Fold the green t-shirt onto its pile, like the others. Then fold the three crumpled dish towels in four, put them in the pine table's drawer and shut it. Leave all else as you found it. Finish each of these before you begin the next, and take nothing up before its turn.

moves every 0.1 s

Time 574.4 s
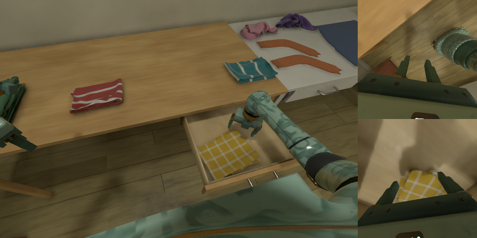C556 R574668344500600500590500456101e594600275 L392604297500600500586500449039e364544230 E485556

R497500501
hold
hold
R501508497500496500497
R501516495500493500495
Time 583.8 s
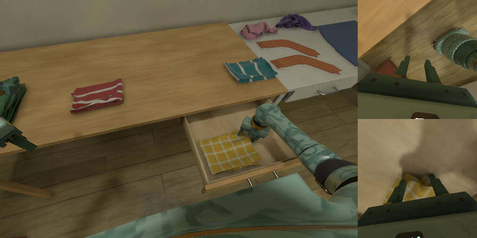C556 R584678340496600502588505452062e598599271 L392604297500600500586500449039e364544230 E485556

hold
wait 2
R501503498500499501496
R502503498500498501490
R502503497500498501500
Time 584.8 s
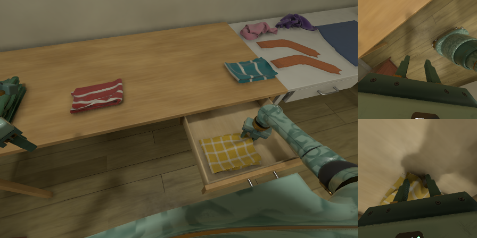C556 R585678339495600503590506457042e599599270 L392604297500600500586500449039e364544230 E485556

R503503497500497501495
R503503496500496501500
R503503496500496501495
R503503496500495501500
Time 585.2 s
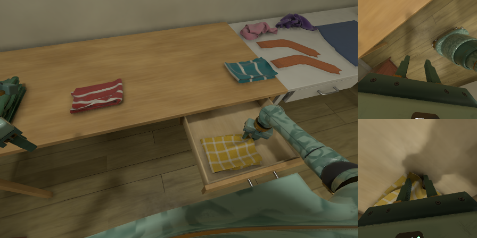C556 R586678338493600503592507461032e600598269 L392604297500600500586500449039e364544230 E485556

R503503497500495501500
R503503497
hold
hold
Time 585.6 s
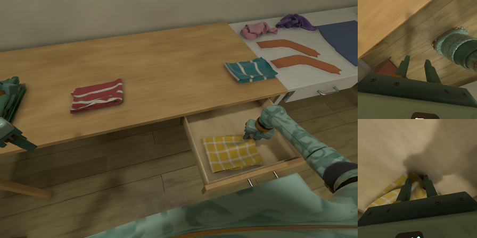C556 R587678337492600503593508465032e601598269 L392604297500600500586500449039e364544230 E485556

hold
R502495499500500500503
R503488499500500500505
R503482501
R502480500
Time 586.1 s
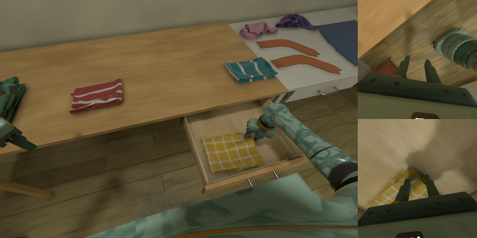C556 R587674337492600503593508465037e603596267 L392604297500600500586500449039e364544230 E485556

R501479500
R500479500500500500505
R499479500500499500500
R498478500500497500500
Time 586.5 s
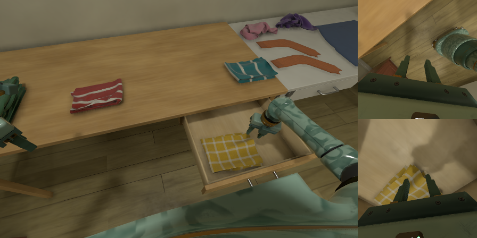C556 R587665337492600503594508466042e608593266 L392604297500600500586500449039e364544230 E485556

R496477501499494499500
R492477502499491499504
R488476504499488498500
R486476504499486498500
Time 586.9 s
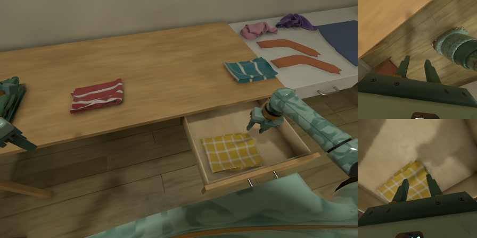C556 R584655338494600502597506478046e610590269 L392604297500600500586500449039e364544230 E485556

R485476504499484497500e499496512
R484477504499483497504e497497512
R483478504499483497500
R484480504500484497500
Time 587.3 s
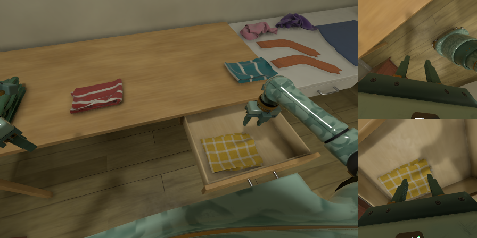C556 R579646340498600500600502499050e610588274 L392604297500600500586500449039e364544230 E485556

R491488502500490499500
R497496500500496500500
R500499500
hold
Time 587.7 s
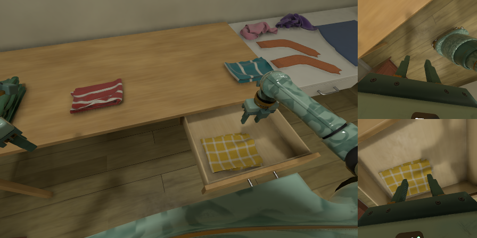C556 R575642340500600500599500512050e609587276 L392604297500600500586500449039e364544230 E485556

R499499500
R495498500
R489496501500499500503
R480493501
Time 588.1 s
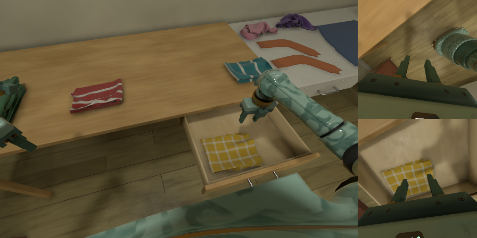C556 R572641341500600500599500512053e609587277 L392604297500600500586500449039e364544230 E485556

R472491502500498500504
R464488502500497500500
R459486503500497500500
R455485503499497501500e475505521
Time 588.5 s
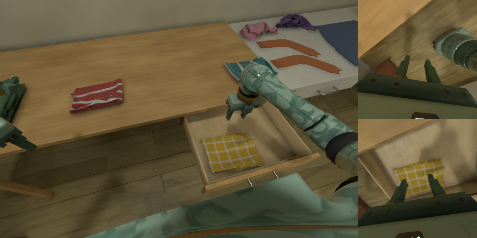C556 R556636342500600501599499516054e602588284 L392604297500600500586500449039e364544230 E485556

R454484504499497501504e472505522
R453484504500497500500
R453484503500497500500
R455484503500497500500
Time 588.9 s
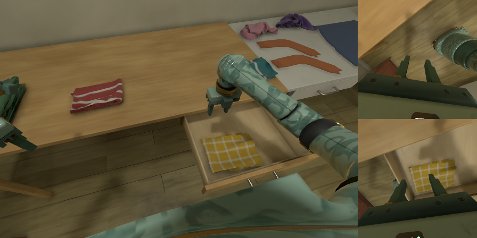C556 R537629344500600500598500521058e590589294 L392604297500600500586500449039e364544230 E485556

R457485503500497501504
R462487503500497501500e471497516
R468489502e474498513
R477492501500498500500
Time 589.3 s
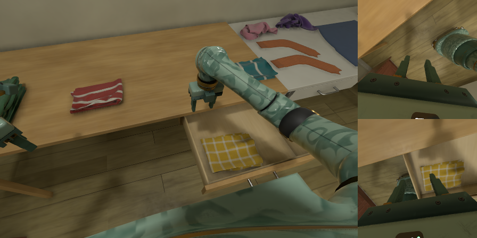C556 R521624345500600500597500524062e578587302 L392604297500600500586500449039e364544230 E485556

R485494500
R493496500
R498499500
R500500500
hold
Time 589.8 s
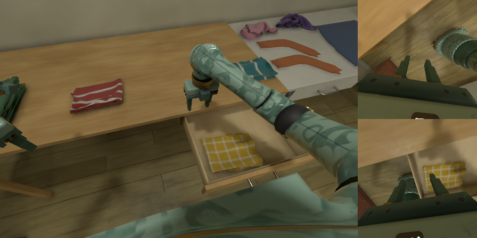C556 R518623345500600500597500525062e575586304 L392604297500600500586500449039e364544230 E485556

hold
B501501500
B504503500
B507506500
B511508500
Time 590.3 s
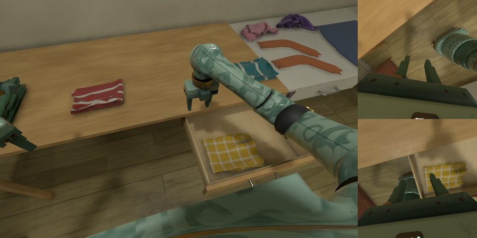C556 R518623345500600500597500525062e575586304 L392604297500600500586500449039e364544230 E485556

B514510500
B516512499
B518514499
B521515500
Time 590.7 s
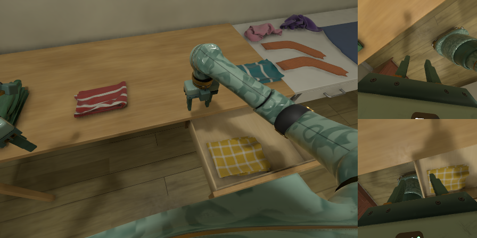C556 R518623345500600500597500525062e575586304 L392604297500600500586500449039e364544230 E485556

B523517500
B525519499
B526520499
B527520500
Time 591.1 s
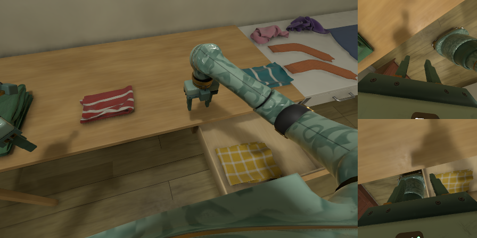C556 R519623345500600500597500525062e575586304 L392604297500600500586500449039e364544230 E485556

B529521500
B529522499
B529522499
B529522500
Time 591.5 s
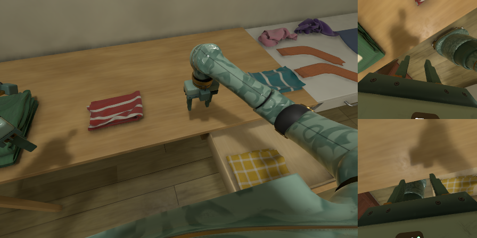C556 R519623345500600500597500525062e575586304 L392604297500600500586500449039e364544230 E485556

B529522500
B528521499
B527520499
B525519500
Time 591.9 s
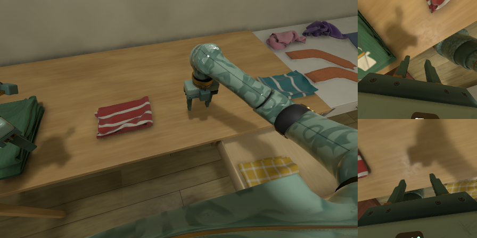C556 R519623345500600500597500525062e575586304 L392604297500600500586500449039e364544230 E485556

B523517500
B521516499
B519514499
B517512500
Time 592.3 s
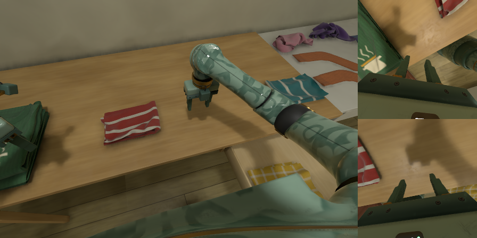C556 R519623345500600500597500525062e575586304 L392604297500600500586500449039e364544230 E485556

B514510500
B511509500
B508506500
B505504500
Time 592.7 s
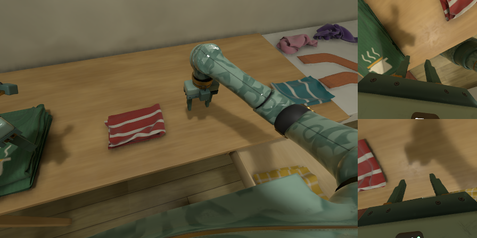C556 R519623345500600500597500525062e576586304 L392604297500600500586500449039e365544230 E485556

hold
hold
R499499499
R494501499
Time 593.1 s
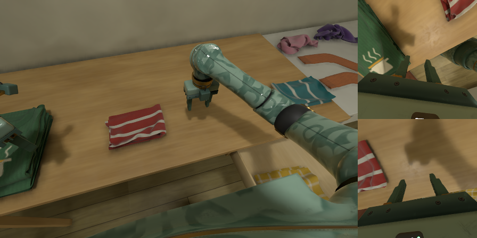C556 R518623345500600500597500525062e575586304 L392604297500600500586500449039e364544230 E485556

R487502499
R476504499500500501500
R467505498
R459506497500500502500e465505500
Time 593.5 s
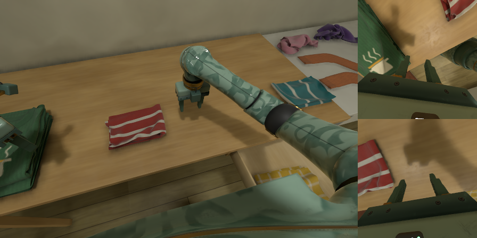C556 R509624345499600500597501525062e567587305 L392604297500600500586500449039e364544230 E485556

R455507497e460505499
R453508497500499502500e458503498
R453508497500499502500
R456507497500500502500
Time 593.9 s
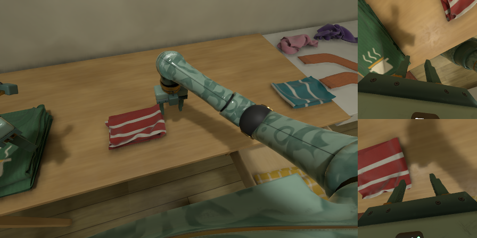C556 R489628344497600499597503526062e550588305 L392604297500600500586500449039e364544230 E485556

R462506498500500502500
R472504498
R482502499501500502500
R492501499
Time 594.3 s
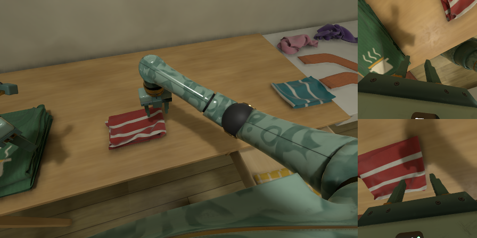C556 R477630343496600498597505526062e539586304 L392604297500600500586500449039e364544230 E485556

R497500500
R500500500
hold
R501501500
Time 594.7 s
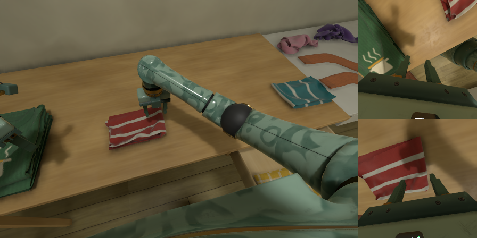C556 R476630343495600499597505526062e539586304 L392604297500600500586500449039e364544230 E485556

R502507501500500501500
R504513503499500502497
R504517503499500502500
R503517502500500502500
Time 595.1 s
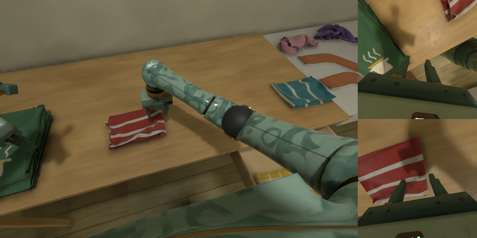C556 R477636344493600498596508525059e540587303 L392604297500600500586500449039e364544230 E485556

R502517501
R501516500
R500516499
R500516500
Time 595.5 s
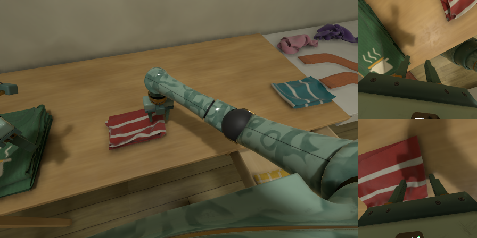C556 R477642345492600498596508525059e540588302 L392604297500600500586500449039e364544230 E485556

R500516500
R501514499
R501508499
hold
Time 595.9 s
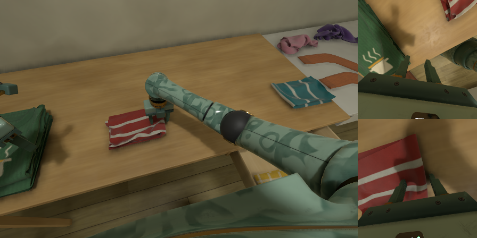C556 R477647345492600498596508525059e539589301 L392604297500600500586500449039e364544230 E485556

R501503500
hold
R500503500499500501494
R499503499
R495502498499500502492
